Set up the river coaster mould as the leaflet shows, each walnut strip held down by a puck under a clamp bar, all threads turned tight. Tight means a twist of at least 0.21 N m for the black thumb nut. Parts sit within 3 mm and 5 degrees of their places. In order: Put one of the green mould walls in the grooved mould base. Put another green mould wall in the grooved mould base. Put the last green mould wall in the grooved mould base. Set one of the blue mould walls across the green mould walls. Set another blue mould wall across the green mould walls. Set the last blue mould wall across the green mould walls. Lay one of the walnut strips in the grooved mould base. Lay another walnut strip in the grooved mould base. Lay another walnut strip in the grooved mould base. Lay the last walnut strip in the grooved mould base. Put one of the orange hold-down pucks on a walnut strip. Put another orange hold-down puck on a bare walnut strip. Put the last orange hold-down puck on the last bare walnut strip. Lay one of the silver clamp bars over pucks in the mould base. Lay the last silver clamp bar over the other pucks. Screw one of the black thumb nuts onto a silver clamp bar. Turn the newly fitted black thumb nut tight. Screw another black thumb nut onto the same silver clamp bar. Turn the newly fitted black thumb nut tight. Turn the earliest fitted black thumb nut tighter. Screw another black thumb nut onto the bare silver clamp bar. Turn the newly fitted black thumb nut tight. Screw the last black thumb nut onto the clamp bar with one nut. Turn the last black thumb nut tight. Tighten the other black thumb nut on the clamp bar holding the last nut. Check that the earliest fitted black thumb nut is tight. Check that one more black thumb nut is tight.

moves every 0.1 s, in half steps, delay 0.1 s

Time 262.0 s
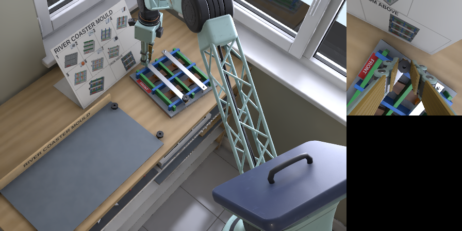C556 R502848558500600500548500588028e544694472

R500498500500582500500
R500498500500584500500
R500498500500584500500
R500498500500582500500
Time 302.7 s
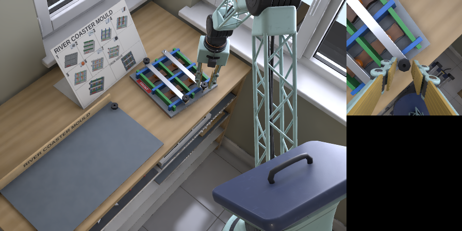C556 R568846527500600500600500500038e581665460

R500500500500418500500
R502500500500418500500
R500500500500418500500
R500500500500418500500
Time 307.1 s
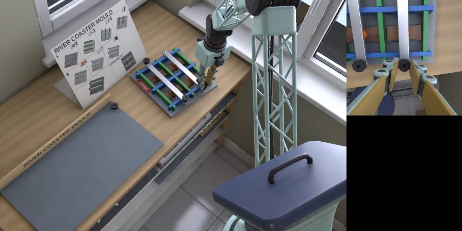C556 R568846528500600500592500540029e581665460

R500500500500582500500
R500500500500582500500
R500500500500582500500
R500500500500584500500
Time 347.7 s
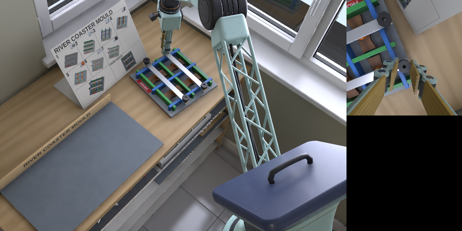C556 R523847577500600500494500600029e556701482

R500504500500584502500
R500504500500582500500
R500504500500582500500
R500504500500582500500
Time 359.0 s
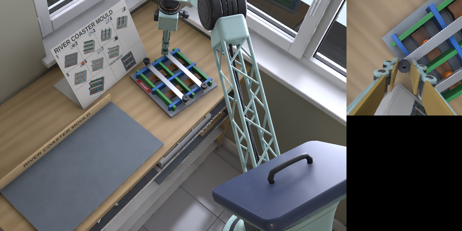C556 R523848577500600500480500402028e556701482

R502500500500584500500
R502500500500582500500
R502500500500580500500
R502500500500556500500
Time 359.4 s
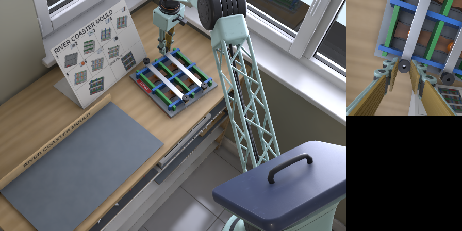C556 R523848577500600500427500432028e556701482

hold
R502500500500504500500
hold
hold
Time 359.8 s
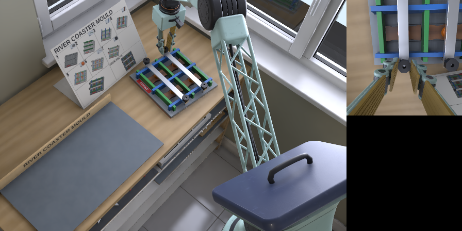C556 R523848577500600500416500446028e556701482

R500500500500500500500
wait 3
R500500500500500500510
R500500500500500500509
hold
hold
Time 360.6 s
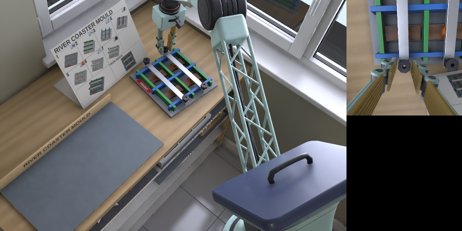C556 R523848577500600500416500446038e556701482

hold
R500500500500480500500
R502500500500450500500
R502500500500430500500
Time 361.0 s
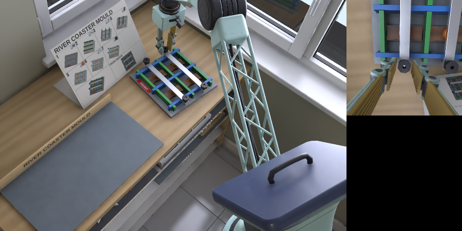C556 R523848577500600500422500438038e556701482

R500500500500422500500
R500500500500418500500
R500500500500418500500
R500500500500418500500
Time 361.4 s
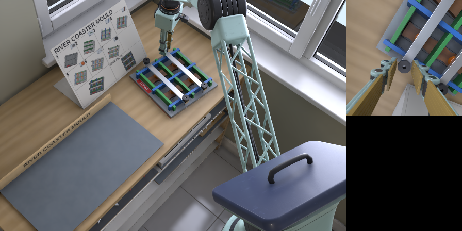C556 R523848577500600500469500405038e556701482

R500500500500418500500
R500500500500418500500
R500498500500418500500
R500500500500416500500
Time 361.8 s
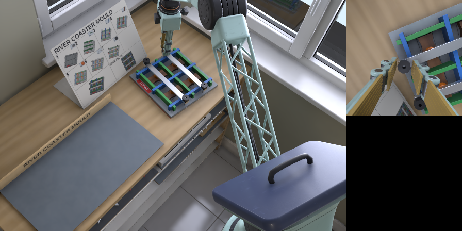C556 R523848577500600500537500407038e556701482

R500500500500416500500
R500500500500418500500
R500500500500418498500
R500500500500418498500
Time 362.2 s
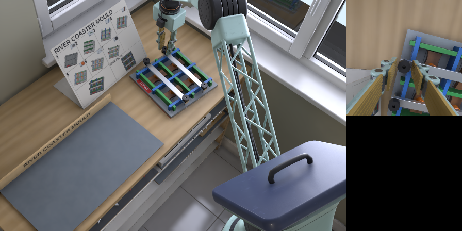C556 R523848577500600500579500439038e556701482

R498500500500418500500
R500500500500418500500
R500500500500418500500
R500500500500418500500
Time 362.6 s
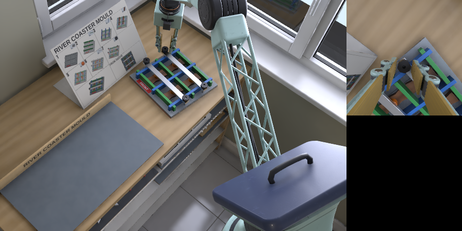C556 R523848577500600501600500496038e556701482

R500500500500416500500
R500500500500416500500
R500500500500418500500
R500500500500418500500
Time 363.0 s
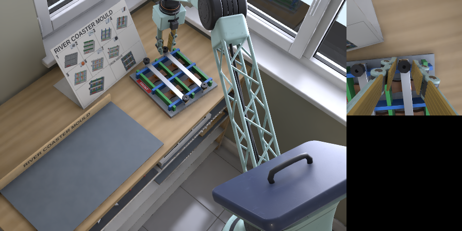C556 R523848577500600500579500561038e556701482

R500500500500418500500
R500500500500418500500
R500498500500418500500
R500500500500418500500
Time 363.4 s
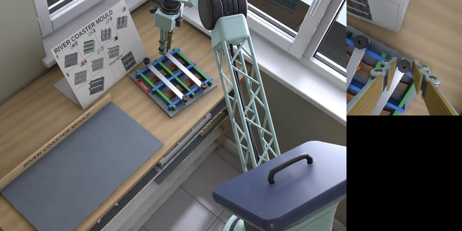C556 R523848577500600500530500595038e557701482

R500502500500416500500
R500500500500416500500
R500500500500418500500
R500500500500418500500
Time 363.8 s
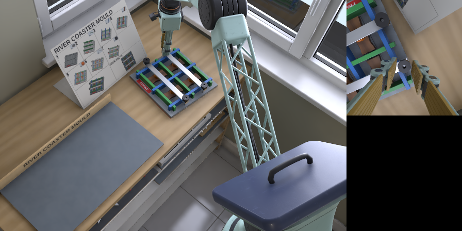C556 R523848577499600500469500595038e557701482

R500500500500418500500
R500500500502418500500
R500500500502418500500
R500500500500418500500
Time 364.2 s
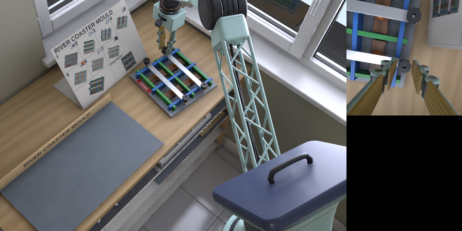C556 R523848577500600500425500566038e556701482

R500500500500418500500
R500500500500438500500
R500500500500472500500
R500500500
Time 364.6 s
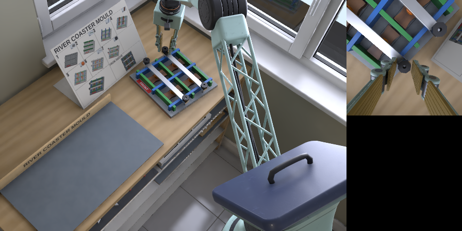C556 R523848577500600500402500520038e556701482

hold
R500500500500500500485
R500500500
hold
hold
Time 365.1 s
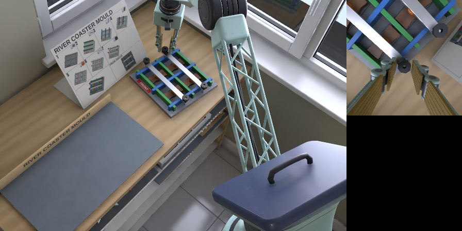C556 R523848577500600500402500520029e556701482

hold
R500500500500522500500
R500500500500556500492
R500500500500578500500
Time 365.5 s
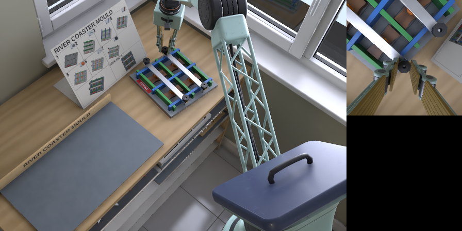C556 R523848577500600500405500531029e556701482

R500500500500582500500
R500500500500582500500
R500500500500582500500
R500500500500582500500
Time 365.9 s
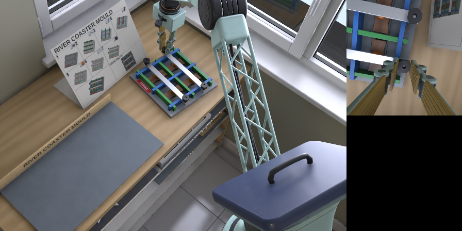C556 R523848577500600500440500580028e556701482

R500500500500582500500
R500500500500584500500
R500500500500584500500
R500500500500582500500
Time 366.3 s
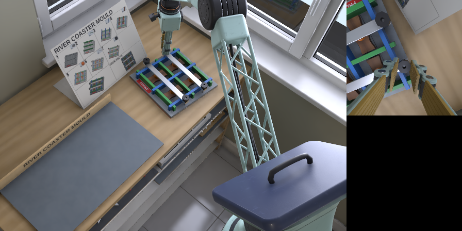C556 R523848577500600500490500599028e556701482

R500500500500582500500
R500500500500584500500
R500500500500584500500
R500500500500582500500
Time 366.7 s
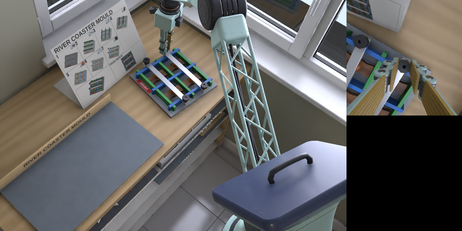C556 R523848577500600500549500587028e556701482

R500500500500582500500
R500500500500582500500
R500500500500582500500
R500500500500584500500
